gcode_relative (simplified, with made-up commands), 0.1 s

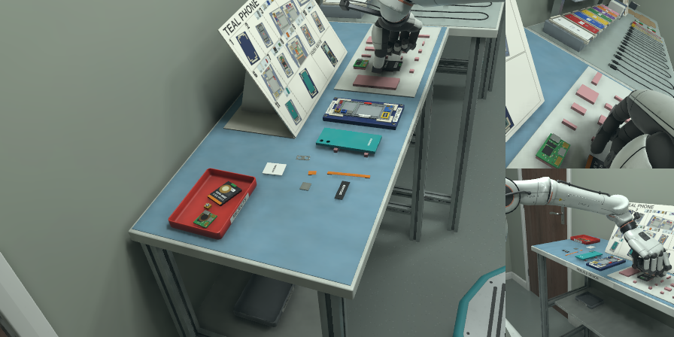R 604 -253 11, 16 1 -99, 3 -100 0, 25, tips 23 34 154, 23 99 157, 9 62 105, -14 57 94, -30 56 84. Base. Camera 300 976 710, 41 -66 -63, -90 -41 -15

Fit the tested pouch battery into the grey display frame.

G91 G1 X0.0 Y0.0 Z0.0 A0.0 B0.0 C0.0 S25.2
